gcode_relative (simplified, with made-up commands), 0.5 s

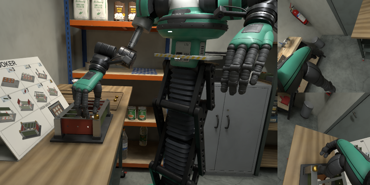R 508 -55 973, 0 0 -100, 98 22 0, 29, tips 14 25 124, 24 68 126, 6 68 126, -10 41 66, -21 39 60. L 389 336 1115, 0 1 -100, -100 1 0, 96, tips 15 12 123, 21 -106 124, 4 -106 125, -13 -107 122, -28 -104 102. Base. Camera 852 445 1191, -74 -63 -24, -66 75 3

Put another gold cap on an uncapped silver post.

T1 G91 G1 X-58.7 Y-58.4 Z29.1 A-0.2 B-0.4 C-3.1 S27.7
T1 M100 (thumb) -2.3 -2.1 -0.1
